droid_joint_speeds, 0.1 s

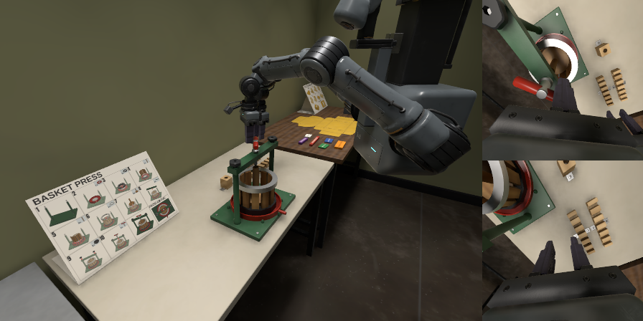R joints 133 47 -130 108 -75 24 -76, 471 -310 251, 0 0 -100, 65 -76 0, 32. L joints 128 -12 -119 67 -70 48 8, 508 -81 316, 1 1 -100, 34 -94 0, 0. Torso joints 346. Base. Camera 465 823 664, 8 -90 -44, -100 -8 -2

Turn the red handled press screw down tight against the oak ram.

[0.00, 0.00, 0.00, 0.00, 0.00, 0.00, 0.00, 0.66, 0.00, 0.20, 0.44, 0.52, -0.15, -0.32, 0.66, 1.00, 0.000, 0.000, 0.000, 0.00]
